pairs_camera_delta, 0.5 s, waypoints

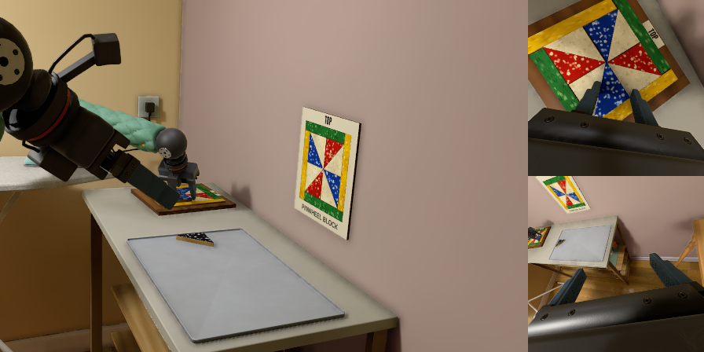R -143 1 645, 48 46 74, 68 33 -65, 110. L -245 55 1780, 7 70 71, 97 12 -22, 52. Base. Camera 540, 7 -97 -24

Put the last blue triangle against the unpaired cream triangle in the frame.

R: position x=+0 y=+0 z=+0 rotation rx=+0.0 ry=+0.0 rz=-0.1 | L: position x=+0 y=+4 z=+1 grip=-10 | base forward=+0 left=+0 turn_left=+0.0
